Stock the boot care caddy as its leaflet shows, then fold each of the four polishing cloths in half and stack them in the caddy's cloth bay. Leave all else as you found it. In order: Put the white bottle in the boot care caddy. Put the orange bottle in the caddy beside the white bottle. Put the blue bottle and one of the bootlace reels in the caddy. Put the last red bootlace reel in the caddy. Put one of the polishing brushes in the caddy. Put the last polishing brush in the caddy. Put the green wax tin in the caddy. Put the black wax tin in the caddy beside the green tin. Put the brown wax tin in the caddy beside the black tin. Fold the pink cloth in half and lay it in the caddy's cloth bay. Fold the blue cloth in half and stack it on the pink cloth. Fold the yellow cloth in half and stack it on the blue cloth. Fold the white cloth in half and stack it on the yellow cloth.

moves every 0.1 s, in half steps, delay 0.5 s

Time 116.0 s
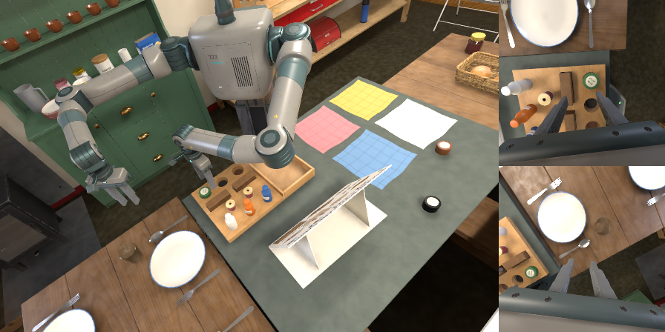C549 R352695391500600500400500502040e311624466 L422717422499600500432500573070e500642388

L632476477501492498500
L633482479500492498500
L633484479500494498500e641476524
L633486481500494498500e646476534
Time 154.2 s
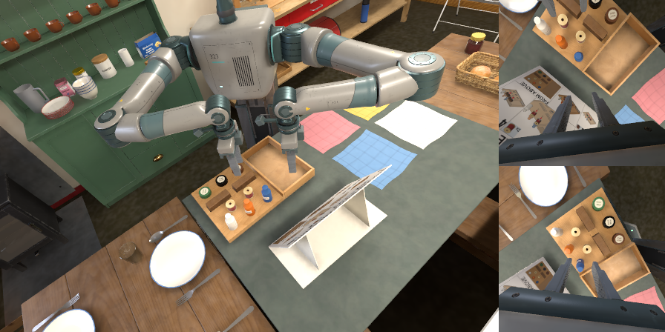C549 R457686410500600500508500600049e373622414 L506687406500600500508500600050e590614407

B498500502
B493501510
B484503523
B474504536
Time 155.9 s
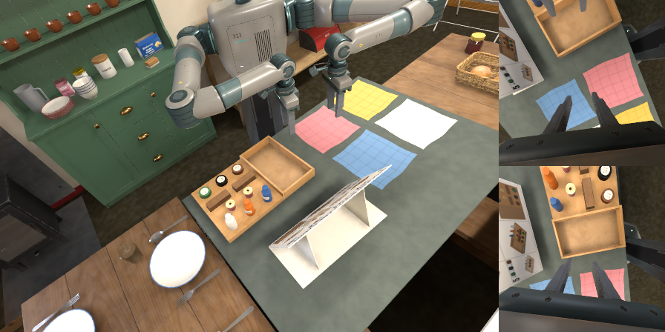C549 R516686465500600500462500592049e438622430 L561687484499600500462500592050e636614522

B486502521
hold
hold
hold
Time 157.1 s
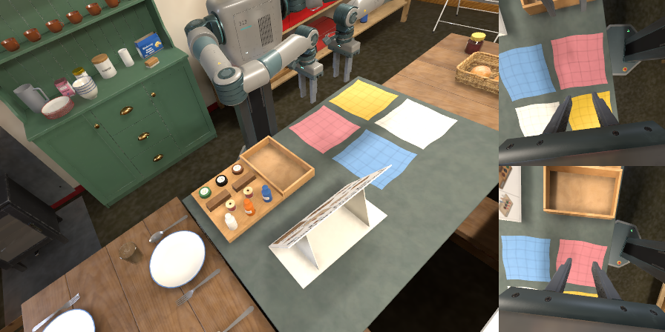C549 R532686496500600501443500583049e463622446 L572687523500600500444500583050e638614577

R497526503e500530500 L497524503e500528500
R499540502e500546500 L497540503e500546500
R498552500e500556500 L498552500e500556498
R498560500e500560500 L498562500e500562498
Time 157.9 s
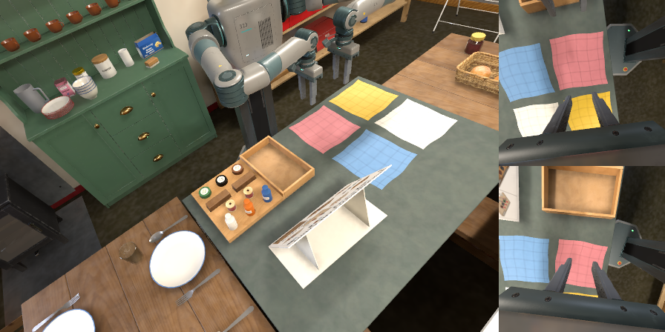C549 R532692496500600501444500583049e463629446 L572692523500600500444500583050e637621577

R496554501e500558500 L498554500e500558500
R498554500e500558500 L498554500e500558500
R498556500e500560500 L498554500e500560500
R498556500e500560500 L496556501e500560500
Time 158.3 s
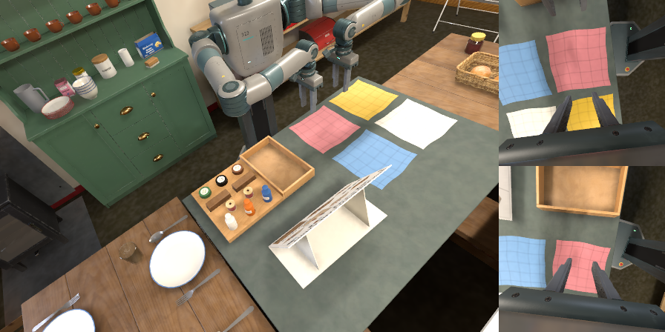C549 R532703496500600501444499583049e463639446 L572703523500600500444500583050e637631577

R496556501e500560500 L496556501e500560498
R497556503e500560500 L496556501e500558498
R497556503e500558500 L498554500e500558500
R498550500e500554500 L498548500e500554500
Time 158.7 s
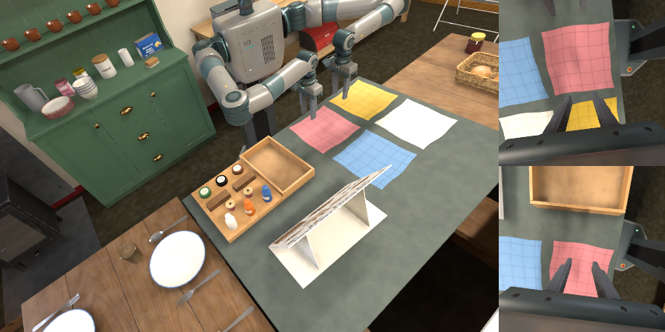C549 R532712496500600501444500583049e463649446 L572713523500600500444500583050e637641577

R498538500e500544500 L498536500e500546500
R498522500e500530500 L499522502
L497508503
hold
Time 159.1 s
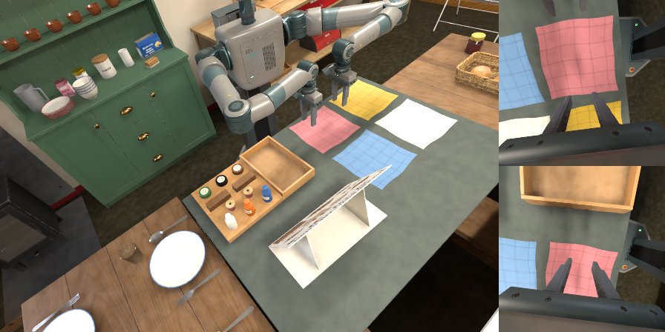C549 R532722496500600501444500583049e463659446 L572723523500600500444500583050e637651577

hold
hold
hold
R496508501 L498508500
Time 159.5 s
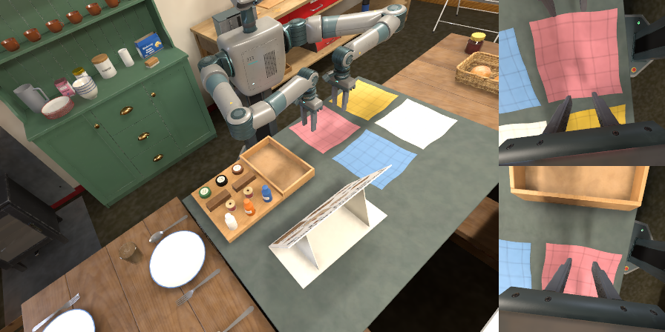C549 R532729496500600501444500583049e463665446 L572729523500600500444500583050e638657577

R497520503 L498520500
R495538503 L496538501
R495552503500502500500 L497550503500502500500
R492560502 L497558503
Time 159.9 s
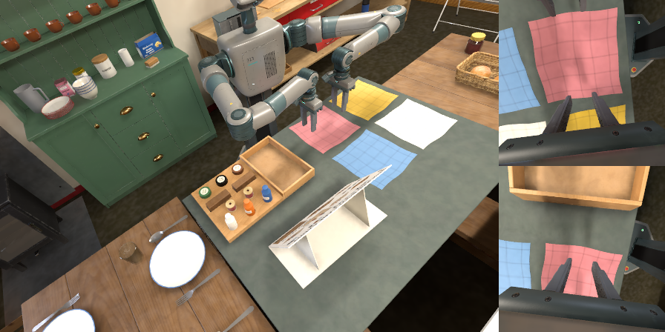C549 R532729496500600501444500583049e463665446 L572729523500600500444500583050e637657577

R492560502 L497558503
R493548504 L497550503
R495538503498502499500 L497538503
R497526503 L498524500
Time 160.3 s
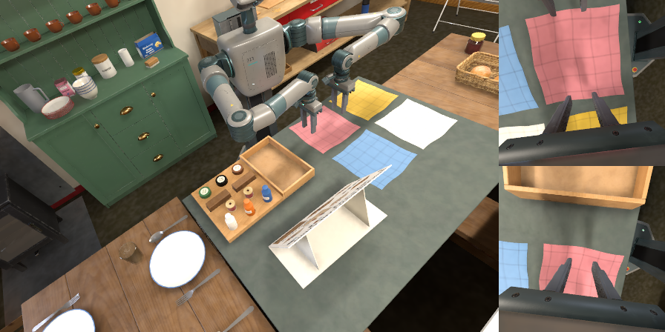C549 R531734496500600501444499583049e463668446 L572735523500600500444500583050e637660576

R496518501 L498516500
R498512500500500500500 L498512500
R498508500 L498508500
hold
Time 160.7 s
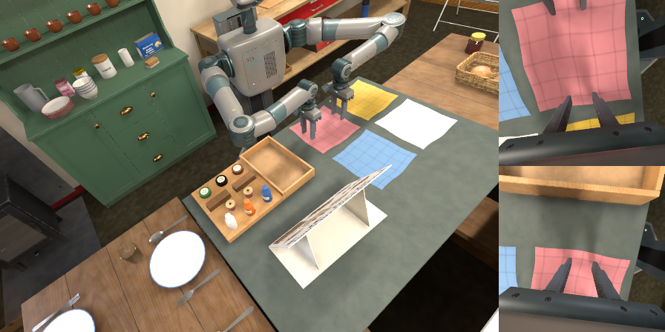C549 R531744496500600500445500583049e462674446 L572744524500600500445500583050e637666576

hold
hold
R498502500 L498502500
hold
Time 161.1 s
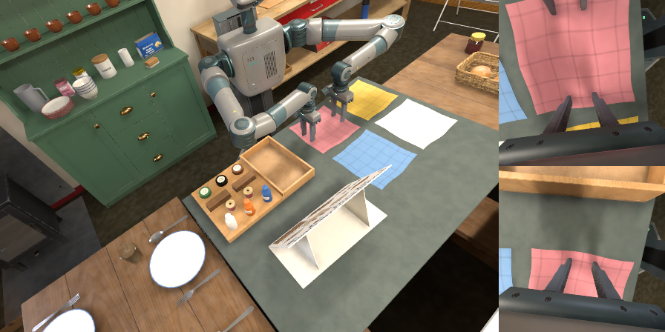C549 R530746496500600500445500584050e462676446 L572746523500600500445500583050e637667576

R498504500 L498504500
hold
hold
R498504500500500500495 L498504500500500500495
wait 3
R498504500500500498494 L499504502500500500494
hold
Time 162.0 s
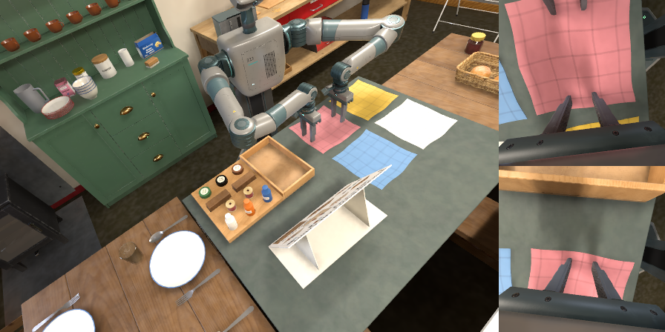C549 R530746496500600500445500584048e462676446 L572746523500600500445500583048e637667576

R498504500500500498495 L499504502500500500494
hold
R498504500500500500494 L498504500500500500495
hold
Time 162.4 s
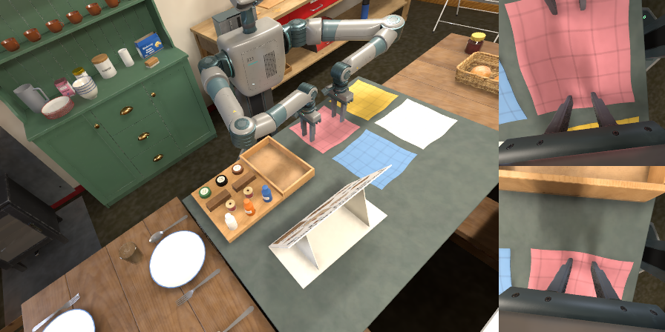C549 R530746497500600500445500583040e463676446 L572746523500600500445500583040e637667576

R500504498500500500494 L498504500500500500494
hold
R500504498500500498495 L498504500500500500495
hold
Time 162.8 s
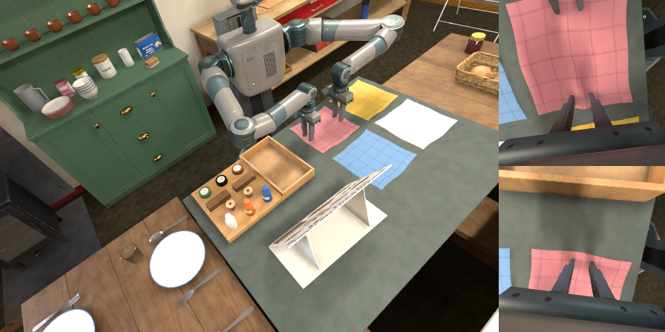C549 R530746497500600500445500583030e462676446 L572746524500600500445500583030e637667576

R498504500500500498494 L498504500500500500494
hold
R498504499500500500495 L499504502500500500495
hold
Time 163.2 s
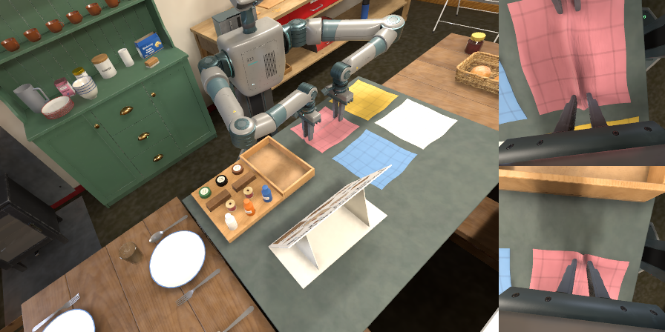C549 R530746497500600500445500583020e462676446 L572746523500600500445500583020e637667576

R498504499500500500497 L499504502500500500497
hold
R498504499500500500497 L499504502500500500497
hold
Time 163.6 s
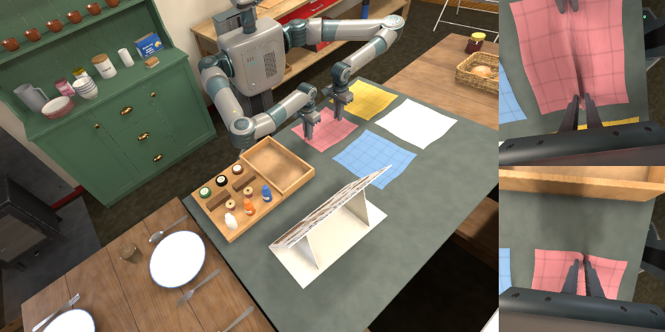C549 R530746497500600500445500583010e462676446 L572746523500600500445500583010e637667576

hold
hold
R498498499 L498498500
R498490499498500499504 L498490500502500500504
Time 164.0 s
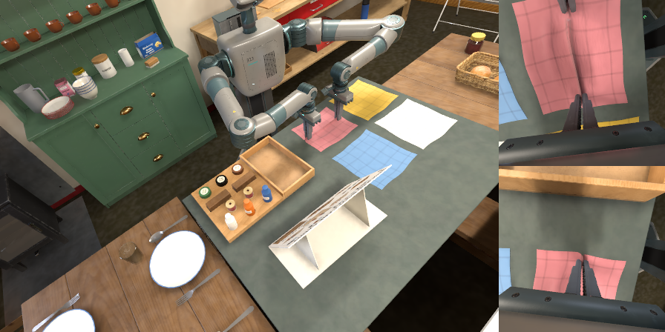C549 R530746497500600501445499583002e462677446 L572746523500600500445500583002e637667576

R500476498 L500476500
R499460496 L500460500
R500448498 L500448498e502466500
R500442498 L500440498
R500438498 L499438496
R499436496 L499434496
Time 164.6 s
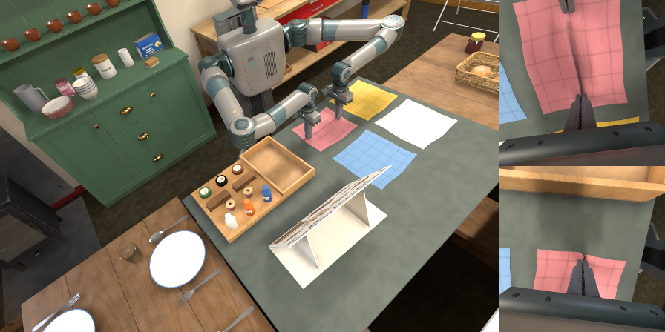C549 R531746496500600500445500583002e462676446 L572746523500600500445500583002e637667576

R499432496 L501432496
R499428496 L501428498
R500428498 L501428498
R500428498 L500426498
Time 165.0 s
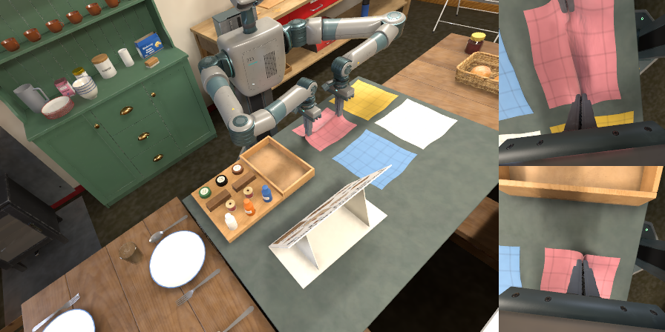C549 R531737496501600500445501583002e462669446 L572737523500600500445500583002e637661576

R499428496 L499428496500500500500
R499428496 L499428496e497460503
R499430496 L500430498e495458503
R500436498 L500434498
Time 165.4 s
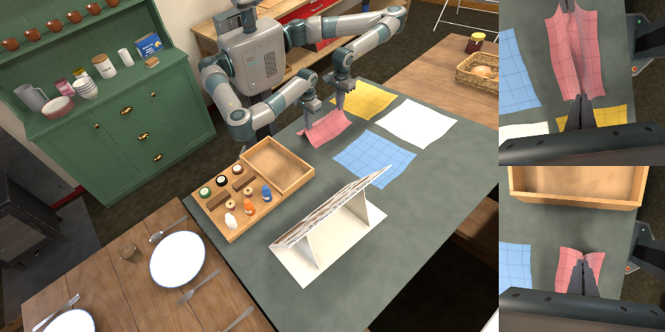C549 R531726495501600500445500583002e463662445 L573726522500600500445500583002e637655577

R500448498 L500448498
R498464499 L498464499
R498480499 L498480500
L498490500
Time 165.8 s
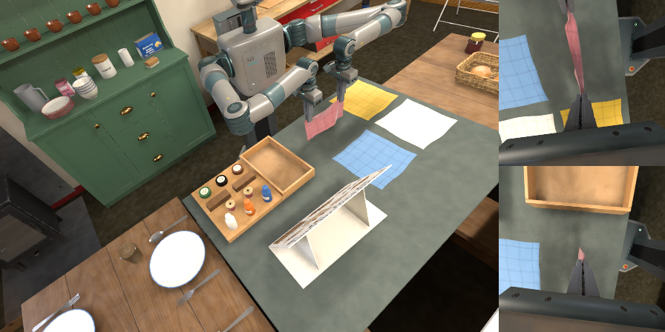C549 R532714494501600500445500583002e463654446 L573714521500600500445500583002e637648577

hold
hold
hold
hold
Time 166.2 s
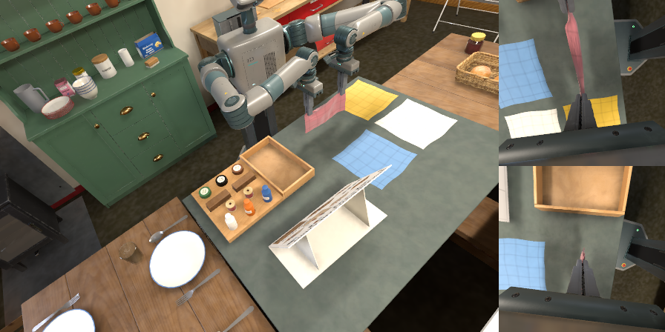C549 R532705494500600500445500583002e463650446 L573705521500600500445500583002e636644577

hold
hold
hold
hold
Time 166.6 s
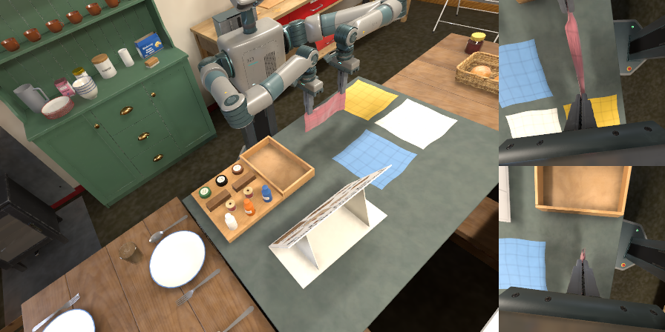C549 R532705494500600500445500583002e463649446 L573705521500600500445500583002e636644577

hold
hold
hold
hold
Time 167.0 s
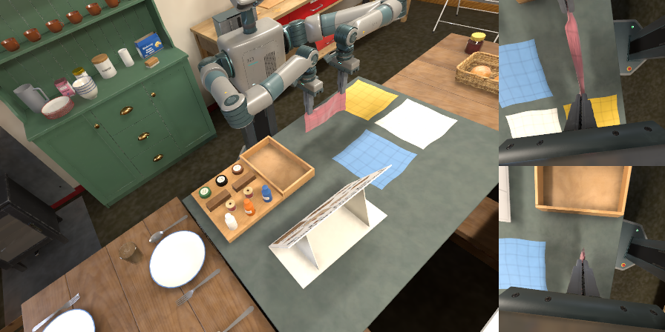C549 R532705494500600500445500583002e463649446 L573705521500600500445500583002e636644577

hold
hold
R492498500500504500500 L496498493500504500500
R485498497500510500500 L494498483500510500500
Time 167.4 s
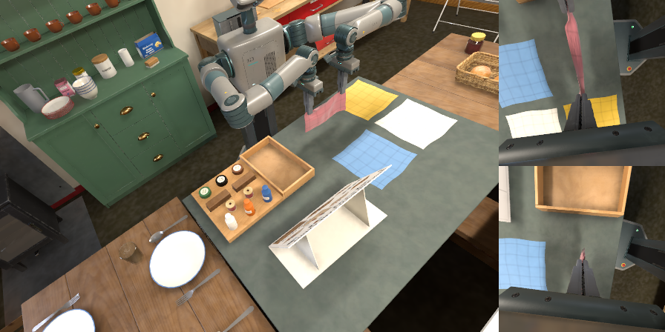C549 R532705494500600500445500583002e463649446 L573705521500600500445500583002e636644577

R475496491500518500500 L490496467500518500500
R466496487500524500500 L487496452500524498500
R459496485500530500500 L483496438500530498500
R455496484500534500500 L480496431500534498500
R456496486500536502500 L477496427498536500500
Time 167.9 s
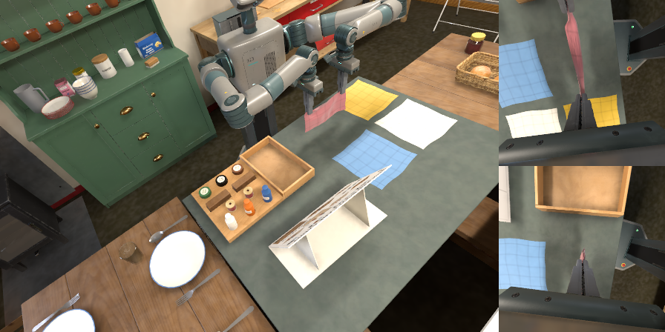C549 R532705494500600500446500584002e462649446 L573705520500600500446500584002e636644576

R456496486500536502500 L477494427498536500500
R458496487500536502500e456492490 L475496428498536500500
R460496487500536500500e455492490 L474496426498536499500
R460496487500536500500e455488492 L472496424498536499500
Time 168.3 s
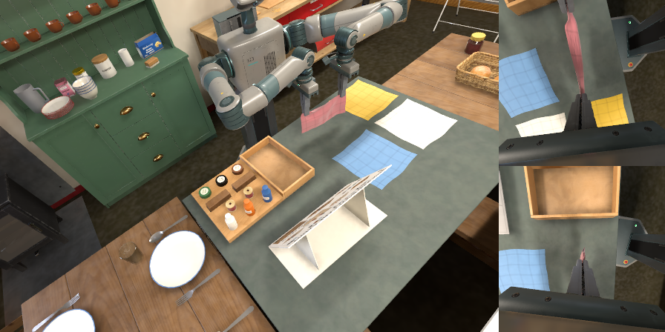C549 R526704492501600500458500591002e456649444 L571704512500600500458500591002e633644567

R462496486500536500500e459494493 L470494425498536499500
R464494488500536500500 L467494428500536500500
R465496492500536500500 L465496428500536500500
R464496496500536500500 L462496433500536500500e458498436
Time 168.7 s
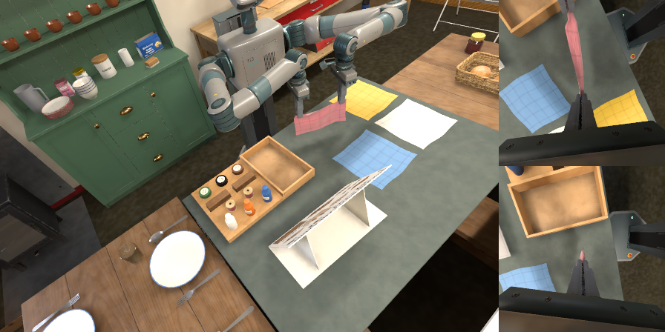C549 R519704489500600500479500598002e449647442 L568704499500600500479499598002e629644555

R463498500500536502500 L457498438498536499500
R462496505500536502500 L452496445498536499500
R463498511500536502500 L449498450498536499500
R464498513500536500500 L448498453498536500500
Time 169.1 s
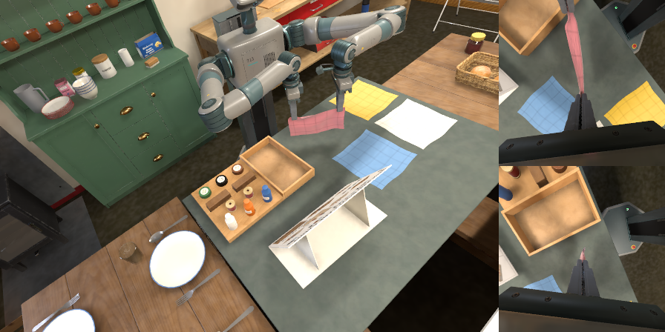C549 R513704486500600500500500600002e442646441 L563703486500600501500499600002e622644543

R466498512500536500500 L446498453498536500500
R468498512500536500500 L444496454498536500500
R467498510500536500500 L442496454498536500500
R469498509500536500500 L442498454498536500500e447500451
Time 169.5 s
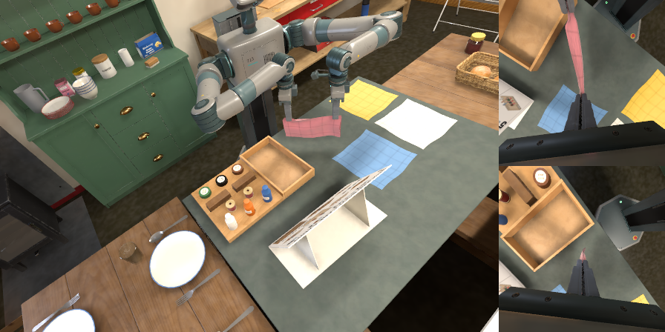C549 R507703486500600500522500598002e436644441 L555703475500600501522499598003e615643533

R471498509500536500500 L440498454500536500500
R473498508500536502500 L439498457500536500500
R475498508500536502500 L437498457498536500500
R474498504500534500500 L437498459498534500500
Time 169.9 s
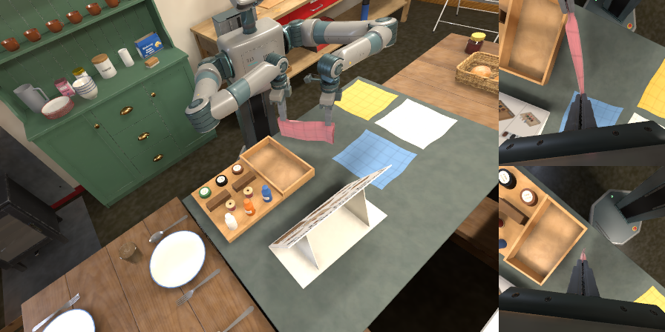C549 R501703488500600500545500589002e432643441 L545703466500600500545500590003e606644524

R475498500500532500500 L437500459498532500500
R470500493500526500500 L439502461498526500500
R466504485500522500500e453502501 L441504460498522500500e438502463
R464508480500516500500 L446508461498516500500
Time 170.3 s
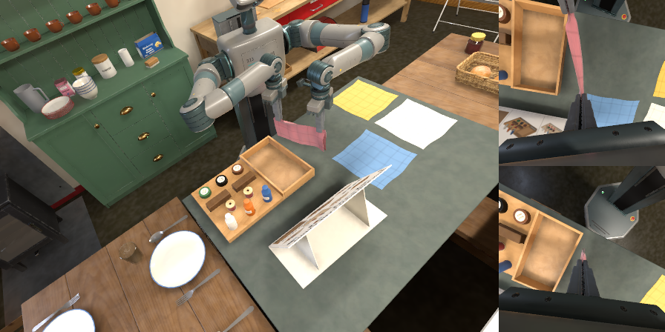C549 R497703489500600500561500580002e428641441 L536703459500600501561499580003e596644515

R464512478500512500500 L450510462498512500500
R469520481500508500500 L458518471498508500500
R476526483 L468526479
R486534491 L482534486
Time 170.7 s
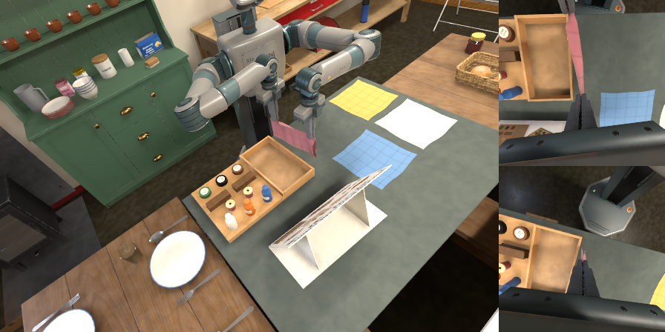C549 R492703488500600500574500567002e422641441 L525703452500600500574500567003e586645508

R493534496500502502500 L490536494
R496530501 L496530499500502500500
R498522500 L498520500
L500510500
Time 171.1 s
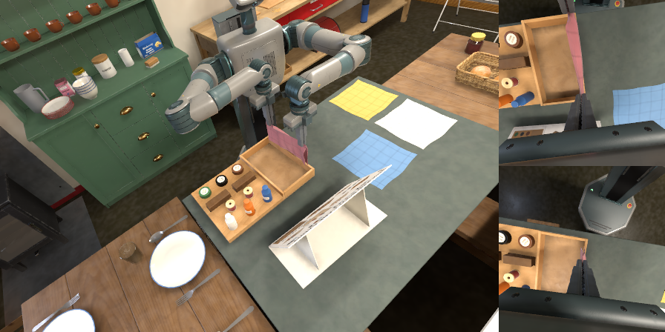C549 R486706484500600500579500562002e413644441 L517706445500600500579500562003e578646504

R499504502
hold
hold
hold
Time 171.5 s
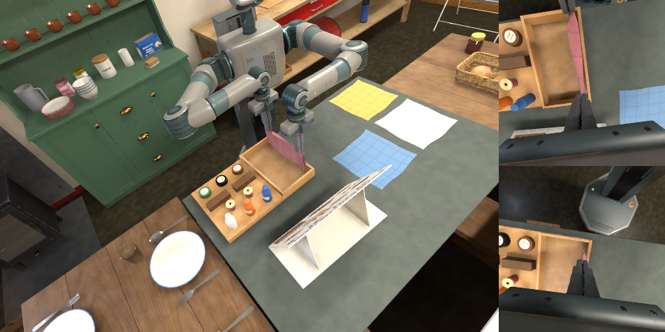C549 R485712483500600500579500561002e412648441 L515712444500600500579500561003e576650502

hold
R501498504 L503498503
R503498505 L505496505
hold
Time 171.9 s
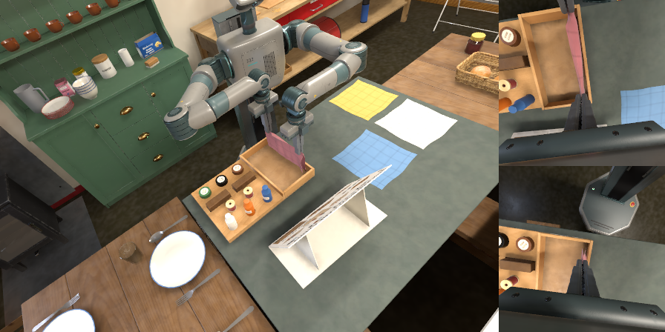C549 R484713483500600500579500561002e412648441 L514713443500600500579500561003e576650502

R503498505
hold
hold
hold
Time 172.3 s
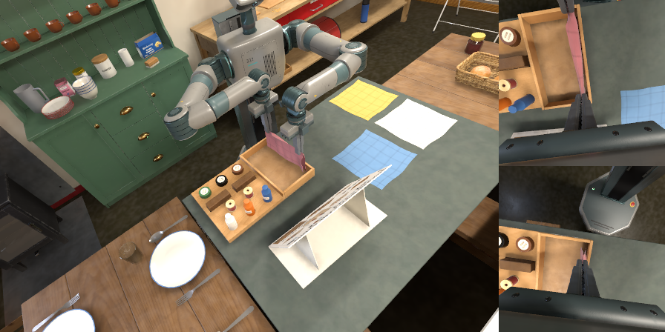C549 R484713483500600500579500561002e412648441 L515713444500600500579500561003e576651502

hold
hold
hold
hold
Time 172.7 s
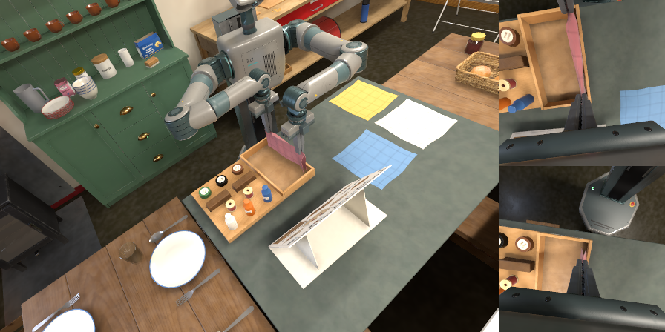C549 R485713483500600500579500561002e412648441 L515713444500600500579500561003e577650502

hold
hold
R500504502 L500504502
R499510502 L500510502
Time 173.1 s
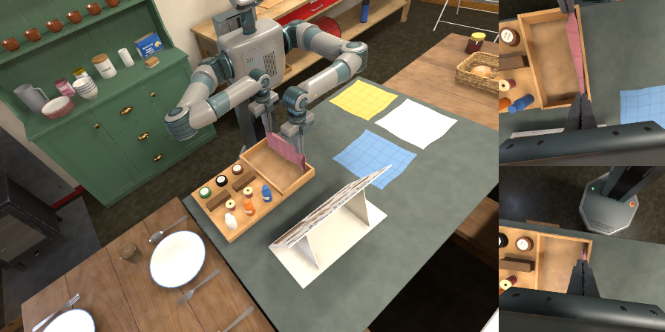C549 R485713483500600500579500561002e412648441 L515713444500600500579500561003e577650502

R496518501 L496520499
R491524498 L493526496
R486528493 L486528491
R478528487 L480526486
